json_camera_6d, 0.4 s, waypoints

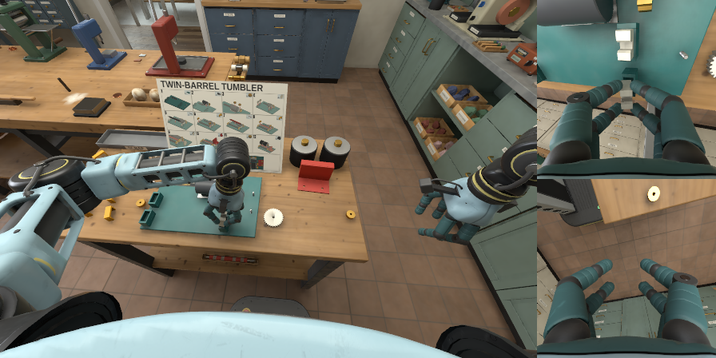R 361 96 431, 0 58 81, 29 -78 56, 35, tips 19 -26 131, 19 26 131, -19 26 131, -19 -26 131. L -127 104 547, -25 65 72, 96 24 12, 9, tips 18 12 130, 19 -13 130, -19 -12 131, -19 13 131. Base. Camera 581, 0 -58 -81
{"right": {"position": [0.361, 0.096, 0.431], "rotation": [-0.958, -0.234, 0.167, 0.288, -0.779, 0.557], "gripper": 0.035, "thumb": [0.019, -0.026, 0.131], "index": [0.019, 0.026, 0.131], "middle": [-0.019, 0.026, 0.131], "ring": [-0.019, -0.026, 0.131]}, "left": {"position": [-0.127, 0.104, 0.547], "rotation": [0.095, -0.720, 0.688, 0.962, 0.243, 0.121], "gripper": 0.009, "thumb": [0.018, 0.012, 0.130], "index": [0.019, -0.013, 0.130], "middle": [-0.019, -0.012, 0.131], "ring": [-0.019, 0.013, 0.131]}, "base": [0.000, 0.000, 0.000]}

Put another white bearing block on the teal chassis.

{"right": {"position": [0.360, 0.096, 0.431], "rotation": [-0.958, -0.234, 0.165, 0.286, -0.780, 0.556], "gripper": 0.035, "thumb": [0.019, -0.025, 0.131], "index": [0.019, 0.026, 0.131], "middle": [-0.019, 0.026, 0.131], "ring": [-0.019, -0.026, 0.131]}, "left": {"position": [-0.125, 0.104, 0.551], "rotation": [0.106, -0.730, 0.675, 0.972, 0.220, 0.086], "gripper": 0.000, "thumb": [0.019, 0.002, 0.126], "index": [0.019, 0.006, 0.122], "middle": [-0.018, 0.006, 0.122], "ring": [-0.018, -0.007, 0.120]}, "base": [0.000, 0.000, 0.001]}
